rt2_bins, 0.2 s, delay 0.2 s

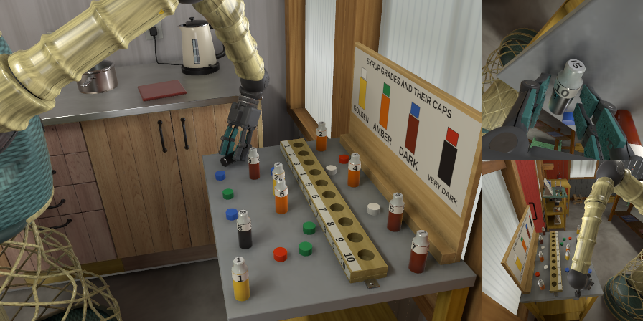R 681 -176 891, -48 -12 -87, 27 -96 -1, 46. Base. Camera 126 -1179 1497, 44 76 -49, 84 -53 -7

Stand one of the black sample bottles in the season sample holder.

0 128 128 128 128 128 128 246 128 128 128
